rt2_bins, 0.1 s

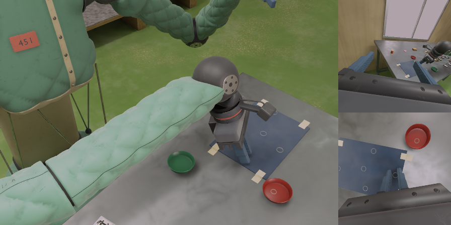R 714 183 838, 32 21 -92, 55 -83 0, 15. L 538 520 1023, 93 -35 -11, -36 -93 -2, 110. Camera 1034 -293 1501, -55 46 -70, 64 77 -1

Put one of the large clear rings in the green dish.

0 128 128 131 128 128 128 222 128 128 128 128 128 128 0
